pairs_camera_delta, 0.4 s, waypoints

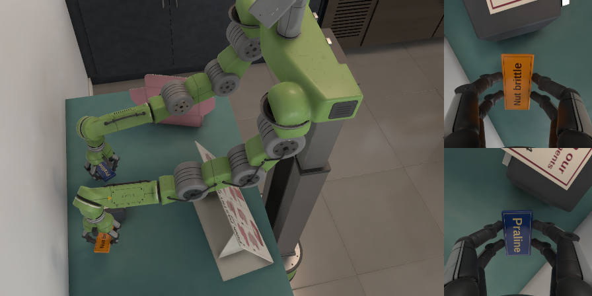R -453 84 1603, -5 60 80, -74 51 -43, 46, tips 19 -31 146, 18 31 146, -18 30 146, -18 -31 146. L -408 306 1442, -5 60 80, 100 5 2, 46, tips 18 29 146, 18 -32 146, -18 -32 146, -18 30 146. Base. Camera 1428, 4 -60 -80

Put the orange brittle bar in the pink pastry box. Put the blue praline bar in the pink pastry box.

R: position x=+1 y=-24 z=-33 rotation rx=+0.1 ry=+0.3 rz=-0.2 grip=-15 thumb thumb_x=+0 thumb_y=+7 thumb_z=-2 index index_x=+0 index_y=-11 index_z=-2 middle middle_x=+0 middle_y=-11 middle_z=-2 ring ring_x=+0 ring_y=+10 ring_z=-2 | L: position x=+1 y=-24 z=-33 rotation rx=+0.1 ry=+0.2 rz=-0.2 grip=-15 thumb thumb_x=+0 thumb_y=-7 thumb_z=-2 index index_x=+0 index_y=+11 index_z=-2 middle middle_x=+0 middle_y=+11 middle_z=-2 ring ring_x=+0 ring_y=-10 ring_z=-2 | base forward=+0 left=+0 turn_left=+0.0
